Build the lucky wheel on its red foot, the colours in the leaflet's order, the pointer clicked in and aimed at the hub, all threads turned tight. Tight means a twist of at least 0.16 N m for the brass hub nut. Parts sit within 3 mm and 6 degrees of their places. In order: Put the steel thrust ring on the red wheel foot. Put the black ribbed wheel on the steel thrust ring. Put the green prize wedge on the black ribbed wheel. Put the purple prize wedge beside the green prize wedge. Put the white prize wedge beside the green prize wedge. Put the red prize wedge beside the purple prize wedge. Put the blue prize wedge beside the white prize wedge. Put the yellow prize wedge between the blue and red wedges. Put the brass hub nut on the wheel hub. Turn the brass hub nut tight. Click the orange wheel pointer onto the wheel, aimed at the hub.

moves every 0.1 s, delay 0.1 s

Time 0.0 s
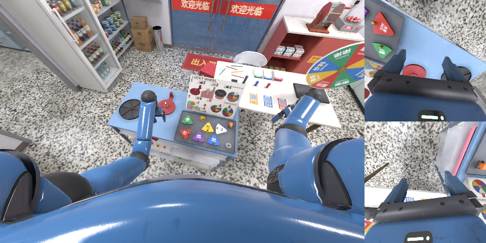C560 R665679356500600500400500496094e608613301 L456679356500600500400500496094e449645280

hold
B501502499
B505509498
B509518495
B514527493
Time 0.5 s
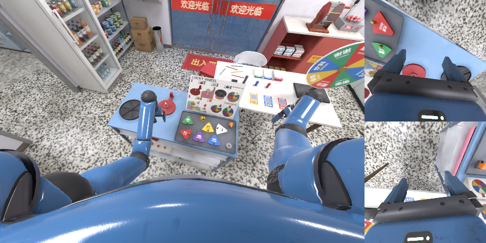C560 R665679357499600500400499496094e606613302 L455678356499600500400499496094e447645281

L495502502 B518535491
R495497502 B522543489
B525548487
B527553485
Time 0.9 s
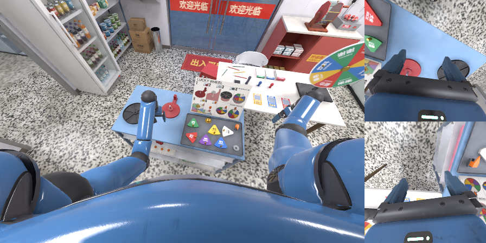C560 R665679356500600500400500496094e608613301 L456679356500600500400500496094e449645280

B529556484
B530558484
B531559484
B531559484
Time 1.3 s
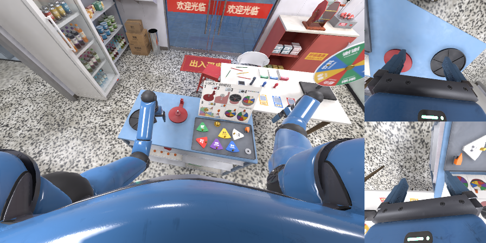C560 R665679356500600500400500496094e608613301 L456679356500600500400500496094e449645280

B530558484
B528555485
B526550487
B523544488
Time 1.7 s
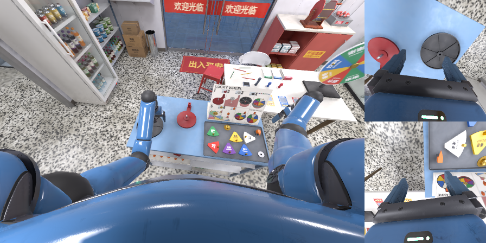C560 R666678356500600500400500496094e609613301 L457679356500600500400500496094e450645280

B519537490
B515529492
B511521494
B506513496
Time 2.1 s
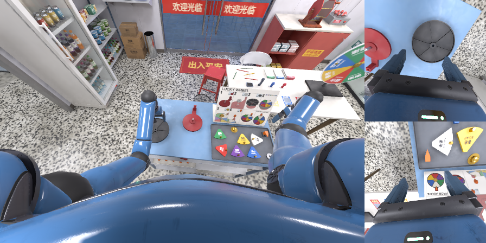C560 R666678356500600500400500496094e609613301 L457679355500600500400500496094e450645280

hold
hold
hold
hold
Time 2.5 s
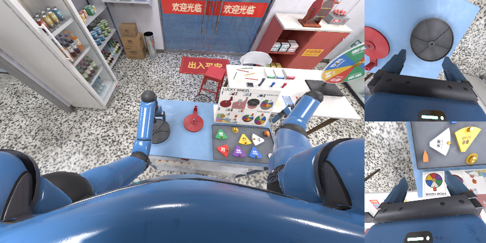C560 R665679356500600500400500496094e608613302 L456679356500600500400500496094e449645280

hold
hold
hold
hold
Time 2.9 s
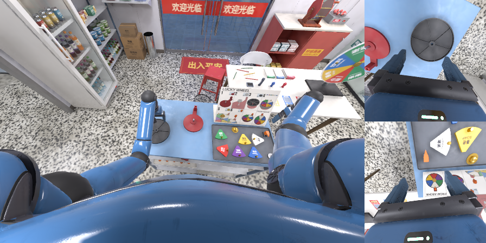C560 R666678356500600500400500496094e608613301 L456679356500600500400500496094e449645280

hold
hold
R499501487500493500462 L495502501500493500460
R497503474500484500500 L488505504500486500460
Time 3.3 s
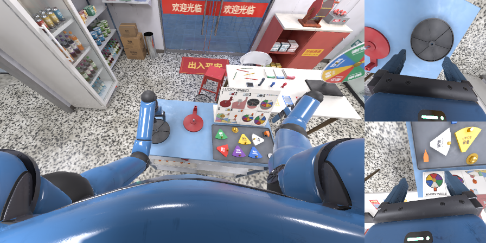C560 R665679354500600500400500492094e607615300 L455679356500600500400500491094e448645280

R495505459500476500500 L482506505500480500460
R494505448500470500500 L481507505500478500500
R493506441500466500500 L484506504500482500465
R494507439499465500500 L489503502500487500500
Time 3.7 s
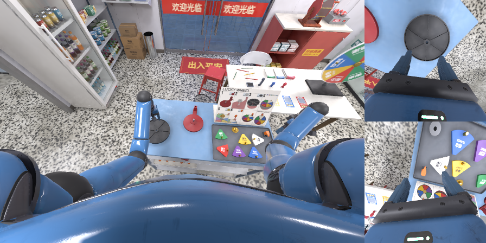C560 R663681333501600501413501451068e600631285 L448682358500600500407500463054e447645281

R495507442499466501500 L495501501500493500500
R495506449499470501500
R496505462499477500500
R497504475499485500500
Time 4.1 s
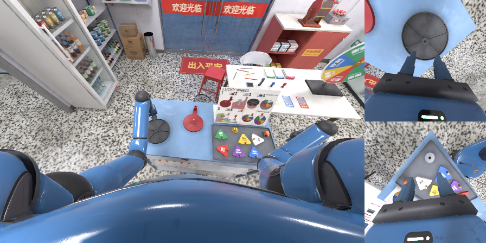C560 R661683312500600500443500418056e593640273 L447682359500600500410500457046e446645282

R499501487500493500500
R500500496500498500500
hold
hold
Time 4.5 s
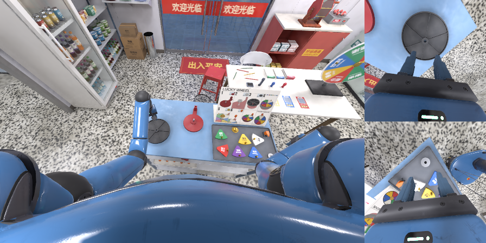C560 R661684308500600500448500414056e593641271 L447683359500600500410500457046e446645282

R500500500 L500500499
R500504500e501504500 L500504499e500505499
R500511500e501511500 L500512500e500512500
R500519500e500518500 L500519500e500518500
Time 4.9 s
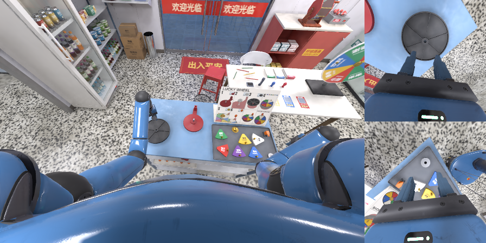C560 R661684309500600500448500414056e593641271 L447683359500600500410500457046e446645282

R500524500e500521500 L500524500e500521499
R500525500e499521500 L500525500e500522499
R500523500e500521500 L500523500e500521499
R499521499e500520500 L500520500e500520500
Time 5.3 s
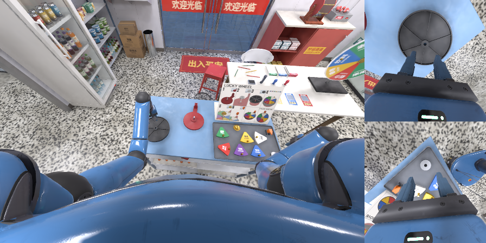C560 R661686309500600500448500414056e592641270 L447684358500600500410500457046e446645281

R499518499e500520500 L499518500e500520500
R500518500e501520500 L499519500e500520500
R500518500e501520501 L500519500e500520500
R500515500e501519501 L500515500e500520501
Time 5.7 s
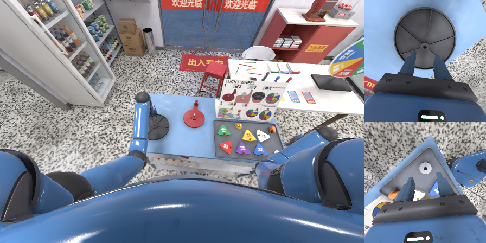C560 R661685309500600500448500414056e592641271 L447684359500600500410500457046e446645281

R500508500e501513501 Le500513501
R500501500 L500501500
hold
hold
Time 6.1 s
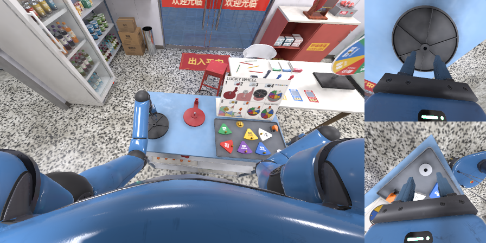C560 R661684309500600500448500414056e592641271 L447682359500600500410500457046e446645281

L500500499
R500501500
R500505500 L500505500
R499509500 L499510500
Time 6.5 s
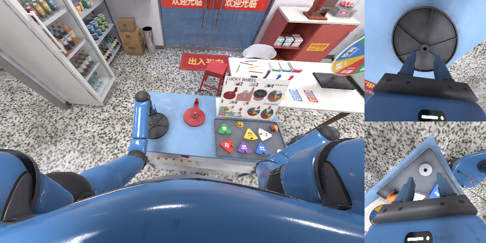C560 R661685309500600500448500414056e592641271 L447683359500600500410500457046e446645281

R499509500 L499509500
R499506500 L499506500
R499502500500499500500
hold
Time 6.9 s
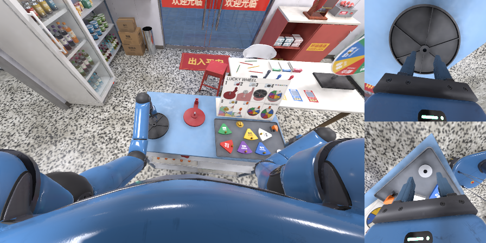C560 R661687309500600500449500414056e592641270 L446686359500600500410500457046e446645281

R500500500
hold
hold
R501509500
R501519499
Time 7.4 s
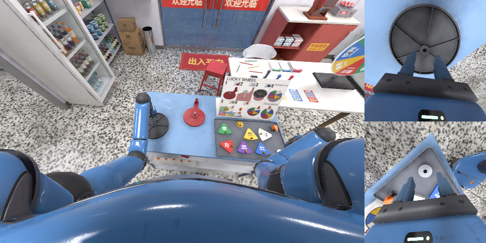C560 R661689309500600500449500414056e592641270 L446686359500600500410500457046e446645281

R500525499
R500526499
R500520500
R500513500
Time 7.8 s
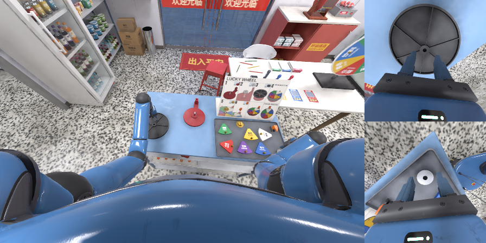C560 R661699308500600500449500414056e591642270 L446686359500600500410500457046e446645281

R500507500
hold
hold
hold
R500499500500500500460
